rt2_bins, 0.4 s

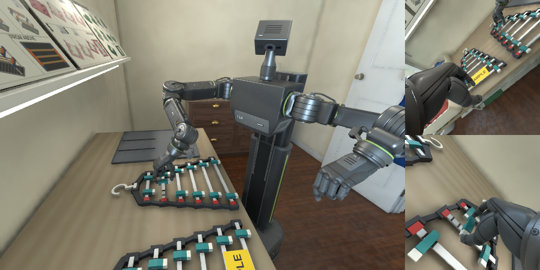R 566 -44 62, 0 2 -100, 95 -33 -1, 28, tips 12 10 105, 12 64 105, 6 38 53, -9 36 47, -18 35 43. L 382 415 223, 0 0 -100, -86 50 0, 14, tips 12 -21 105, 13 -58 105, 6 -36 62, -8 -34 55, -18 -33 50. Base. Camera 823 479 523, -59 -69 -42, -77 63 4

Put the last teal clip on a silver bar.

0 131 136 113 127 127 114 213 128 128 128 128 128 128 128 128 128 128 128 128 128 128 128 128 128 128 128 128 128 212 128 128 128 128 128 128 128 128 128 128 128 128 128 128 128 128 128 128
